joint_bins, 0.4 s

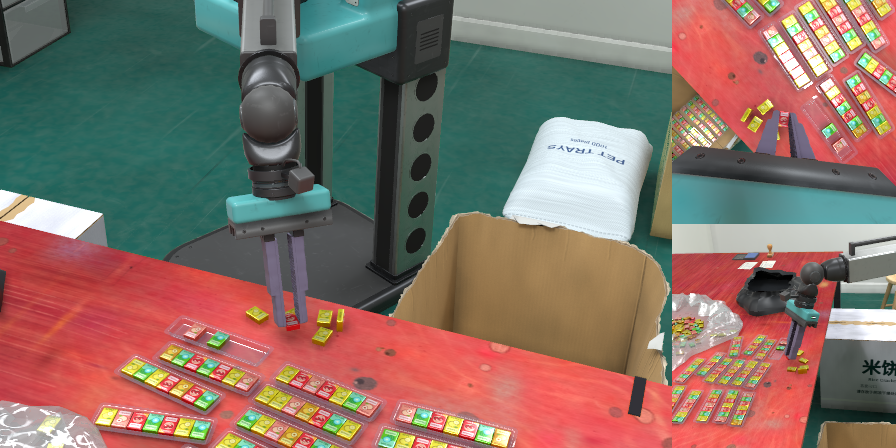R joints -52 88 215 5 -68 -16, 544 659 37, 14 31 -94, 92 -40 0, 18. Torso joints 543. Camera 1185 1453 833, -57 -62 -54, -75 66 2

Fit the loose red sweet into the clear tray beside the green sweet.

127 133 134 109 125 185 31 128
